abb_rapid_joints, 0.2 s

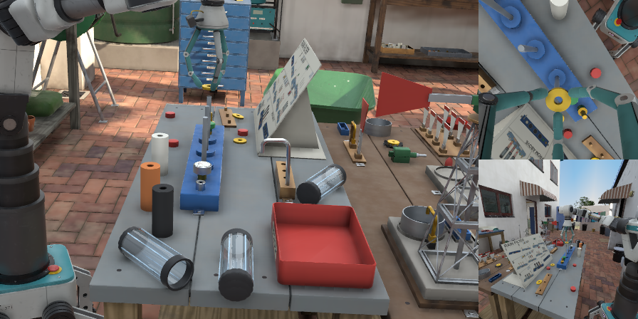R joints 127 58 -112 104 -73 90 133, 492 -246 200, 1 0 -100, 0 100 0, 37, tips 0 -25 199, 22 12 199, -22 12 199. Torso joints 281. Base. Camera -61 -1663 574, 39 85 -36, 92 -40 6
MoveAbsJ [126.8,57.6,-112.2,103.9,-73.5,90.5,133.2], vmax, fine, tool0;
g_MoveTo 36.7;
Set_thumb [0.0,-24.7,199.1];
Set_index [21.7,11.8,198.7];
Set_middle [-21.7,12.1,198.9];
Set_torso [281.3];
Set_base [0.0,0.0,0.0];

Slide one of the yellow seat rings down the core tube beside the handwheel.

MoveAbsJ [126.5,58.0,-113.1,104.4,-74.2,89.7,133.3], vmax, fine, tool0;
g_MoveTo 32.8;
Set_thumb [0.0,-23.1,198.5];
Set_index [19.8,10.4,198.0];
Set_middle [-19.3,10.6,198.9];
Set_base [-0.2,0.0,0.0];
